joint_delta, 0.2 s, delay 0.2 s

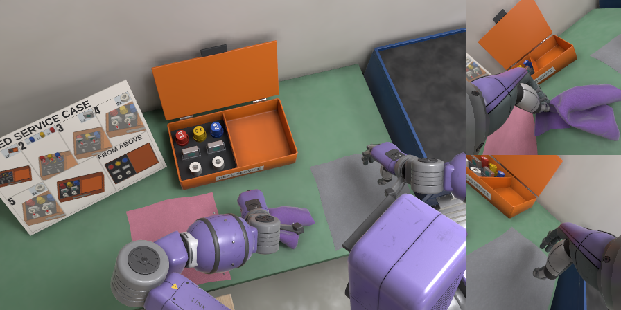R joints 107 80 -110 138 38 -60 73, 393 -250 108, 2 0 -100, 100 2 2, 48, tips 15 15 125, 24 78 125, 6 79 125, -10 40 66. L joints 118 39 -125 132 35 -67 103, 410 84 90, 1 0 -100, -99 14 -1, 0, tips 14 -37 126, 20 -49 125, 4 -50 126, -13 -47 122. Torso joints 494. Base. Camera 69 255 1300, 39 -13 -91, -38 -93 -3

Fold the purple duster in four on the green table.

R501501501500501500499501t500500500i500500500m500500500r500500500 L448541494482440521478500t503480493i499510496m500505497r500499500 B500500500
